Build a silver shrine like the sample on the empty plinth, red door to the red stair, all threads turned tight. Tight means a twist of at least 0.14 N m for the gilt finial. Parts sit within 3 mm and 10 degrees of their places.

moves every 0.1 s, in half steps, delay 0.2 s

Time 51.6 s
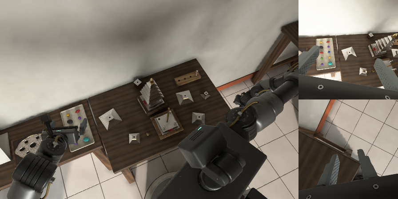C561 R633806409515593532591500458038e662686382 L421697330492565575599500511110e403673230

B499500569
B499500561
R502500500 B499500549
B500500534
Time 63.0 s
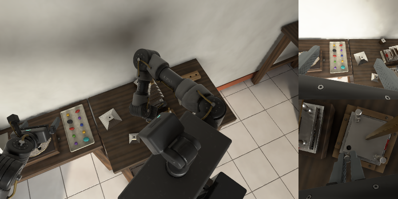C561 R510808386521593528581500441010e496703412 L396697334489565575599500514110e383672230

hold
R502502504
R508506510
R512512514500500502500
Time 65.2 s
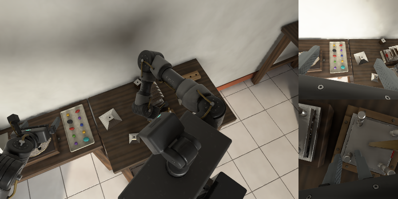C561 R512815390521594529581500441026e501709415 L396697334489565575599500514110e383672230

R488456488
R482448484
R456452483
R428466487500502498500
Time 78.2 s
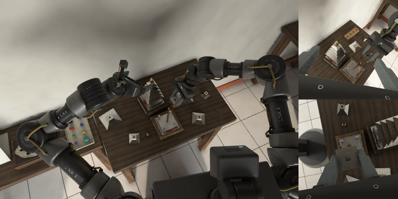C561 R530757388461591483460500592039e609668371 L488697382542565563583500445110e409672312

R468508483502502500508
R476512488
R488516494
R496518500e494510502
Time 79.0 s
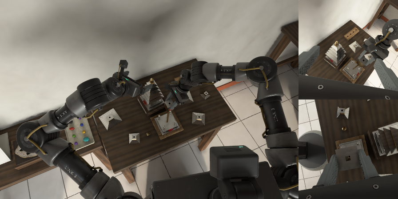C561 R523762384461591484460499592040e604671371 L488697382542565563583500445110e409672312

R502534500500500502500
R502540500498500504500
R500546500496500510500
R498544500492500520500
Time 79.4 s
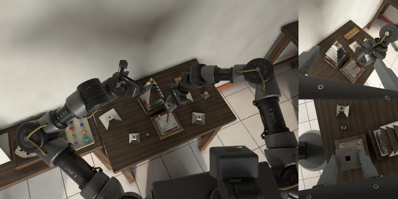C561 R523768384461591484460499592040e603676372 L488697382542565563583500445110e409672312

R498538498487500530500
R498534498485500536500
R498534498483500536500
R500544498487500530508
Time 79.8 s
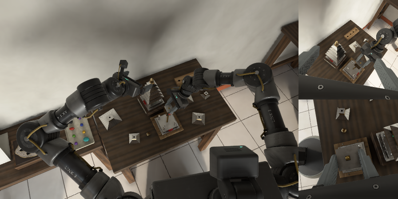C561 R523777384449583478460500592040e611689374 L488697382542565563583500445110e409672312

R500552500492500524500
R500564500
R500572500498500504500
R500576500500500498500
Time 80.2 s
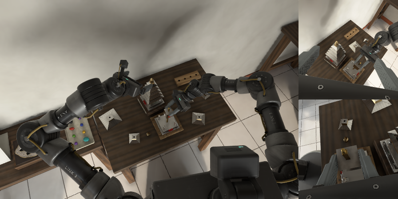C561 R523786384434569472460499592040e616704373 L488697382542565563583500445110e409672312

R500574500
R500570500502500498500
R500562500502502498500
R500546500
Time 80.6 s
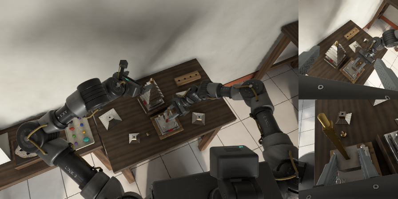C561 R523799384434569471460500591040e612712372 L488697382542565563583500445110e409672312

R502532500502500498500
R502518500
R500512500
R500506500
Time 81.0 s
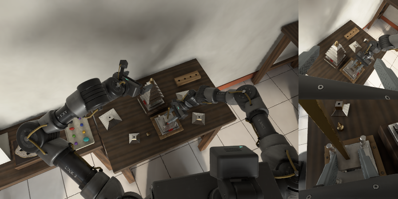C561 R523810384435570472460499592040e608720369 L488697382542565563583500445110e409672312

hold
hold
R500502500500500498514
hold
hold
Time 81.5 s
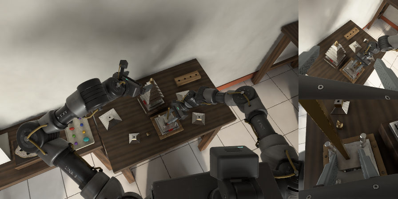C561 R523811384435570472460499592040e607720369 L488697382542565563583500445110e409672312

R500500500500500500500
hold
hold
R508490502 L496510500500496500460
R516482506 L488526502500492500460
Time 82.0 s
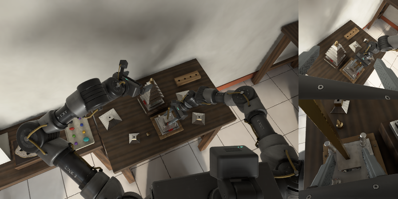C561 R523811384435571472460500592054e607720369 L488697382542565563583500445110e409672312

R530468513 L480548504498486500460
R540460515500502500500 L472564507498482500462
R554454515500510498500 L462586509498474502500
R566454511500522494500 L452602509496470502500
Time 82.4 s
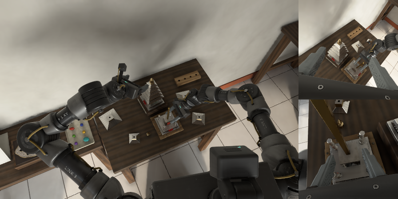C561 R527807386435571472460500592054e610717370 L485703382537566565587500451080e408675312

R584454506500536490500 L448614509496466502500
R602450502498546488500 L446620511496462500500
R612446502498552486500e628444477 L444624509498462502500e496560498
R614446502500554486500e619442468 L444622509498462502500
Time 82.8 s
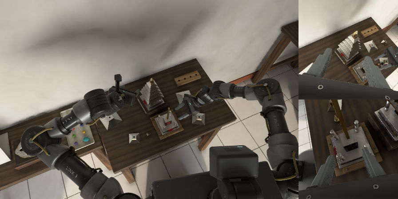C561 R541798388435574484478501597054e627709371 L476724385522568570595499470063e406685311

R616446500500556486500 L442626509496462502500
R616448500498556486500 L442626509496462500500
R616448500496556486500 L442624509496462500500
R620450500494556486500 L442624509496462500500
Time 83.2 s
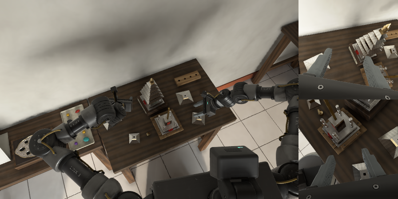C561 R568785388442581511521501598054e658695362 L463752387501570572600499499063e406701311

R622454498492556486500e573448447 L444624509498462500500
R624456498490556486500 L444626507498462500500
R624458498490558486500 L444624507498462500500
R624460496488558488500 L444624507496464500500e522556500
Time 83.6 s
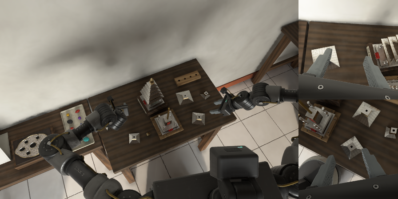C561 R592776388458586527557502582054e674686351 L452777389483572568597499525063e409715309

R618462496488554488500e549482447 L448618505496464498500e524550504
R610466496488550490500 L450610505498466498500
R592474496490542490500 L460592505498472500500
R574476497492534492500 L466576505498478500500
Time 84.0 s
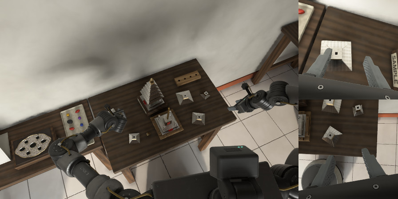C561 R615768387476591534583502555054e684682339 L441801390468574559588499548063e414726310

R552484499494524494500 L476552506500484500500
R536490499494518496500 L484536502500488500500
R518494498 L492516502
hold
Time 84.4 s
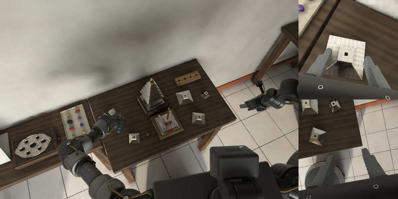C561 R627764386486593534592500538054e688680335 L436813390460574554581500559063e418732311

R502500500500500498500
hold
hold
L498506504500500500487
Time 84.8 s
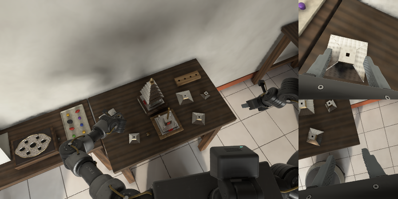C561 R628764386487593533593500537054e688680335 L435814390460574554580500560063e418732311

L494512510
L492522516
L490528520502502498500
L492530514
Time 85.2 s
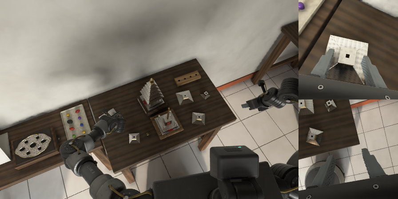C561 R628764386487593533593500537054e688680335 L434816392460574554580500560050e419733312

L494526508
L500522502500500500500
L500518502
R500500500 L500512500
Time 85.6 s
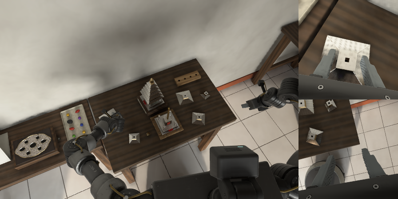C561 R628764386487593533593500537054e688680335 L433821394461574554581499559050e421734313

hold
hold
hold
L500498500500500500460
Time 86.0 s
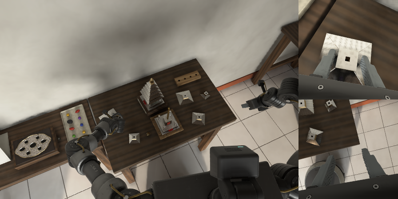C561 R628764386487593533593500537054e688680335 L433823394461574554581499559050e422736314

L500498500500500500460
L500498500500500500460
L500500500500500500460
L500500500500500500462
hold
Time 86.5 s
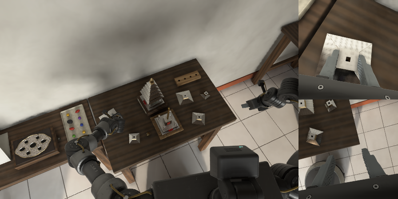C561 R628764386487593533593500537054e688680335 L433823394461574554581500559037e422735314

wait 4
L500490500
L500476500
L508460500500506500500
L520450498500514500500
L542444495500528500500
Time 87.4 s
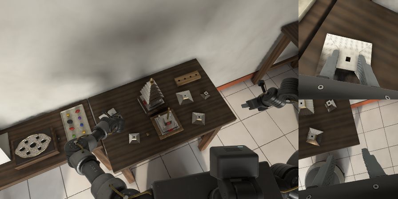C561 R628764386487593533593500537054e688680335 L433821394461574554581500559037e420734313

L562444491500542500500
L582438488500556500500
L592430484500564500500
L600424482500568500500
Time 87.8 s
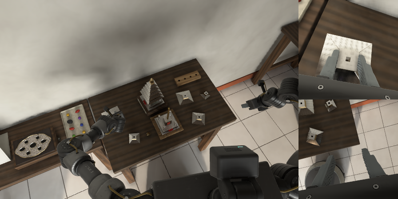C561 R628764386487593533593500537054e688680335 L442810393474574562592500540037e414726311

L602424482500568498500e476446496
L602426480500568498500
L604422480500570498500
L604424478500570500500
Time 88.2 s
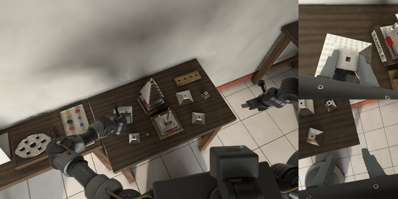C561 R628764386487593533593500537054e688680335 L459797390499574567600500501037e410719309

L602422478500570500500
L603422474500570500500
L601422474500570500500
L595428474500566498500e523452538
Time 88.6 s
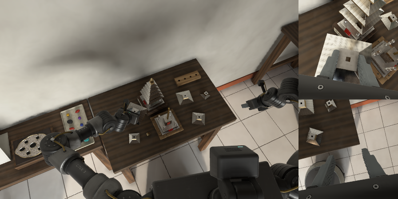C561 R628764386487593533593500537054e688679335 L480782386530574560589500455037e408709311

L586434478500560498500e523452538
L572444479500552500500
L556454483498542500500
L542466487498530500500
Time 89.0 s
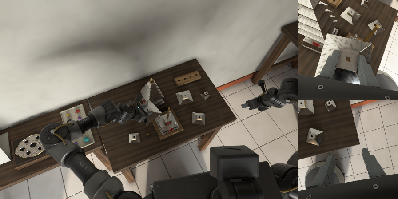C561 R628764386487593533593500537054e688680335 L498768380553574541561500421037e412700318

L526478493500518500500
L512488496500510500500
L504494498500504498500
hold
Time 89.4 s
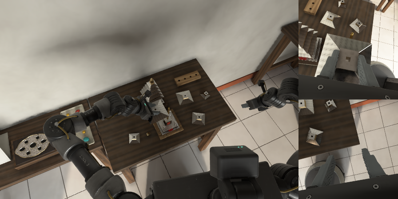C561 R628764386487593533593500537054e688680335 L508761378561575527541500409037e416695323

hold
hold
L512500504
L526500511
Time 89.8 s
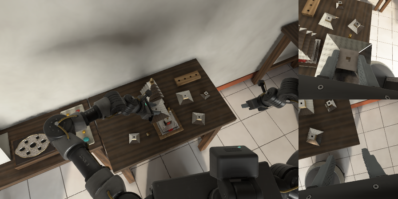C561 R628764386487593533593500537054e688680335 L508760377562574526540499408037e416695323

L544502519
L556502525502500502500
L565502527
L562502525
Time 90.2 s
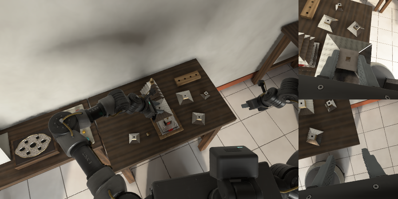C561 R628764386487593533593500537054e688680335 L516761381561574526540500408037e422696329

L546506519
L526510511
L512514504
L504518500
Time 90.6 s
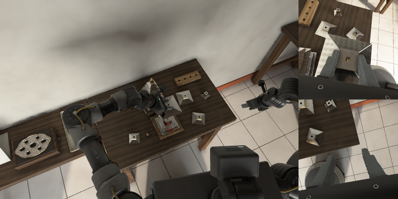C561 R628764386487593533593500537054e688680335 L525762385561575527540500408037e430697335

L500520500
L498522500
L498524500
L500528498
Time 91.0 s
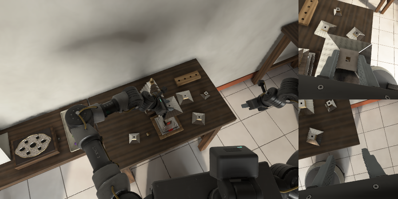C561 R628764386487593533593500537054e688680335 L526766385561574527540500408037e431700335

L500542498
L500556500e508532500
L500568500e510542498
L500574500e510544496
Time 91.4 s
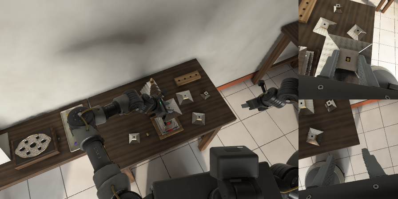C561 R628764386487593533593500537054e688680335 L526773385561575527540500408037e432703335

L500578498
L500576498
L500572500
L500564500
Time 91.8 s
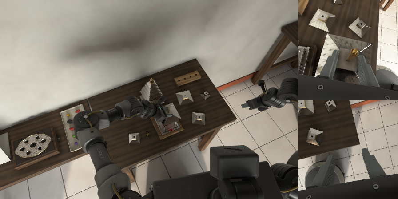C561 R628764386487593533593500537054e688680335 L526790385561574527540500408037e435715334

L500548500
L500534498
L500520500
L500512500
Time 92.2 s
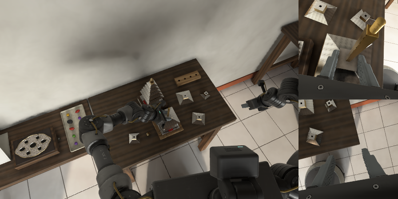C561 R628764386487593533593500537054e688680335 L526801385561574527540500408037e437722333

L500506498
hold
hold
hold
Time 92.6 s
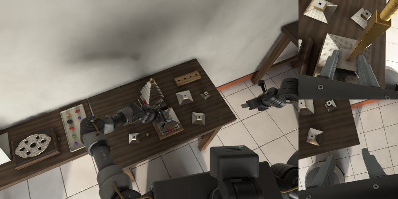C561 R628764386487593533593500537054e688679335 L526802385561574527540500408037e438723333

L500502500500500500515
hold
hold
hold
L500500500
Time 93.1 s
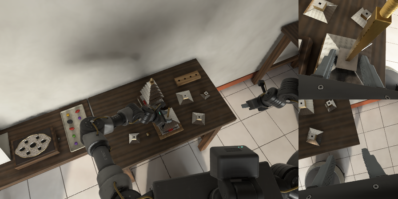C561 R628764386487593533593500537054e688680335 L526802385561574527540500408052e438723333

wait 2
R490506506500500500506 L492492496
R480514512502500500500 L482482492
R464526521502502500500 L468466487
R449534531504504502500 L458458483498498502500
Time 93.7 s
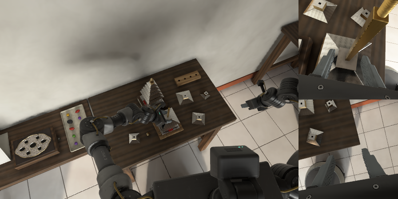C561 R626765387487593534593500537055e686680337 L524801384561574527540501408052e436722332

R431546541504504502500 L442454479498492502500
R419554548506504502500e425518575 L430456477496482504500
R409560554506504502500 L413456470494472508500e433454459
R403566558508506502500 L397452466492462510500
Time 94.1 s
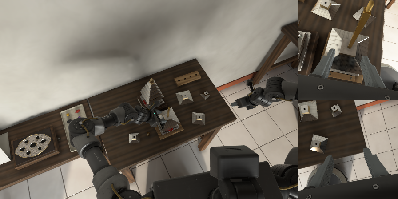C561 R614774395487592536594500535060e675683350 L514792380558576530546500411052e425715327

R401568558508506502500 L387450464490458510500
R403568558508506502500 L383450462490456510500
R403566560508504504500 L381450460490456512500
R403566560508504504500 L381452460488456512500
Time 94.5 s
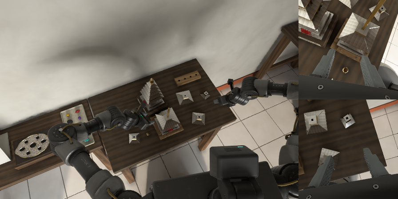C561 R595788406487591541595499531060e655691364 L492783373544581539568499427052e411705316

R403568560508504502500 L381456460488456510500e451444437
R403566558508506502500 L379460458486454508500e455446435
R405564556508506502500 L375464456486452508500e459452433
R413558552508506502500 L375466456484454508500
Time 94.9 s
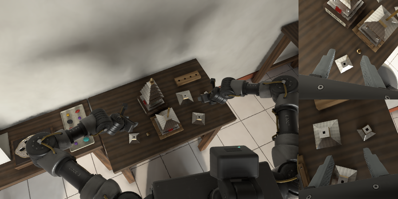C561 R578800417487589544596500529060e639701369 L472774366528586544585499447052e403698306

R427550545508504502500 L383468456484456506500
R443540537 L393472460486460504500
R459528527504502502500 L409476464488464504500
R474516517 L427482473490470504500
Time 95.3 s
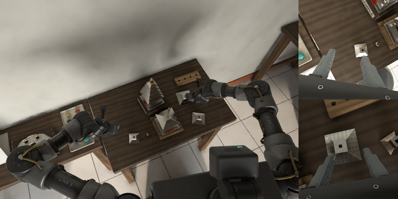C561 R561811427488587548597500525060e618712371 L447768357511591541597499476052e396690292

R488508510 L448488481492480504500
R496502504502500500500 L466490487494488504500
L482494494496494502500
R502500500 L494498498
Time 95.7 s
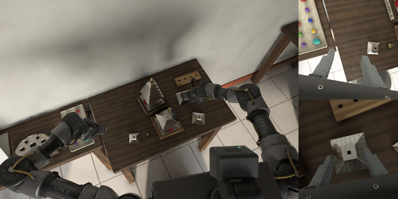C561 R556814430487586550597500525060e609717370 L433764352502593536600500495052e393687283

hold
hold
hold
R500506504500500500497
R498514508500500500496
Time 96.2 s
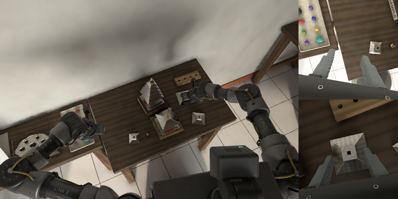C561 R557814430487586550597500525060e610717370 L432764352501593535600500496052e393687282

R496524512
R496528514500500500497
R496528512
R498526506500500500497
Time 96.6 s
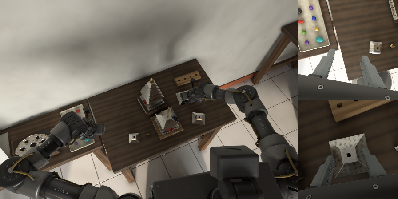C561 R556818432488586550597500525053e607720369 L432764352501593535600500496052e393687282

R500522504
R500518500500500500497
R502512500
hold
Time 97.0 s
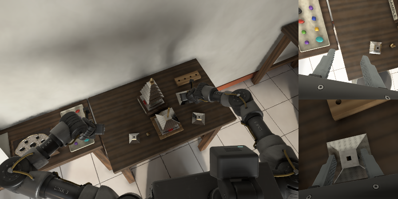C561 R556823433487586550597500525047e603725367 L432764352501593535600500496052e393687282

hold
hold
R500498500500500500460
R500498500500500500460
R500500500500500500466
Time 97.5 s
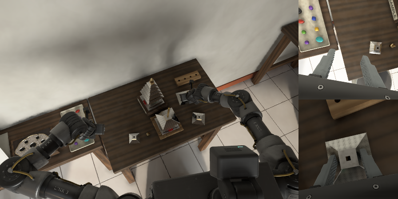C561 R556824433488586550597500525040e603725367 L432764352501593535600500496052e393687282

hold
hold
hold
R500488500
R500472498
